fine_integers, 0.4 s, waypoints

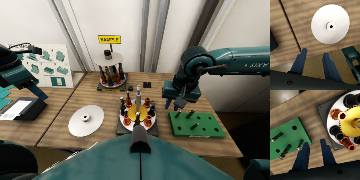R 329 -142 163, 0 0 -100, 19 98 0, 25. L 319 371 230, 0 -1 -100, -50 -87 0, 36. Base. Camera 110 3 487, 69 3 -72, 4 -100 0
32892,-14219,16273,-3069,-31264,-38,2547,31950,37090,23045,30309,-8079,83,3575,0,0,0

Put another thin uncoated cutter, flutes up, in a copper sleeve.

34936,-21096,11281,-3072,-31286,38,2548,31960,37109,23052,30317,-8081,68,3575,2,-3,-1
